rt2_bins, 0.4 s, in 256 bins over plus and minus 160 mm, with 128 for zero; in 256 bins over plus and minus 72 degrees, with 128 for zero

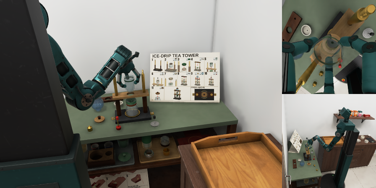R 469 -283 221, 32 -12 -94, -94 -19 -29, 50, tips 0 -33 152, 29 17 152, -29 17 152. Base. Camera -653 -285 743, 88 -4 -47, -9 -99 -7

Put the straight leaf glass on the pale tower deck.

0 128 129 124 128 129 128 194 128 128 128 128 128 128 128 128 128 128 128 128
